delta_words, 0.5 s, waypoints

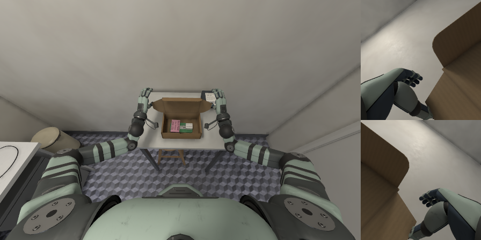R 175 477 469, -24 32 92, 7 -94 34, 67, tips 6 0 104, 17 80 105, 3 80 105, -10 80 102. L -158 478 475, 28 34 90, 5 93 -36, 67, tips 6 0 104, 18 -80 106, 3 -80 105, -10 -80 102. Base. Head 0 56. Camera 687, 0 83 56, 100 0 0

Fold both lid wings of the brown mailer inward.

R left 24 down 16 near 12 tipnear 21 tipleft 3 open 2t513499501i500499500m500500500r500500500 L right 23 down 16 near 13 tipnear 21 tipright 3 open 1t513502501m500500500r500500500 B500500500
